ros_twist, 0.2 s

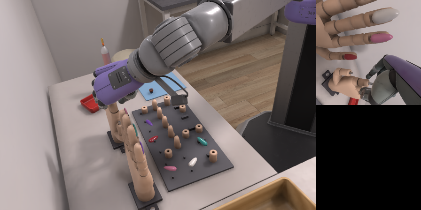R 781 -343 947, -37 -53 -76, 82 -58 0, 9, tips 15 27 122, 15 68 123, 7 35 83, -9 30 75, -18 31 67. Base. Camera 1126 35 1312, -64 -47 -61, -52 85 -11

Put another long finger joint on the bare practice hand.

twist: {linear: {x: 0.000, y: 0.000, z: 0.000}, angular: {x: 0.00, y: 0.00, z: 0.00}}
gripper: {position: 0.010}
thumb: {thumb_x: 0.000, thumb_y: 0.000, thumb_z: 0.000}
index: {index_x: 0.000, index_y: 0.000, index_z: 0.000}
middle: {middle_x: -0.005, middle_y: 0.003, middle_z: 0.010}
ring: {ring_x: 0.002, ring_y: 0.001, ring_z: 0.005}
little: {little_x: -0.002, little_y: 0.006, little_z: 0.014}
cmd_vel: {linear: {x: 0.000, y: 0.000}, angular: {z: 0.00}}
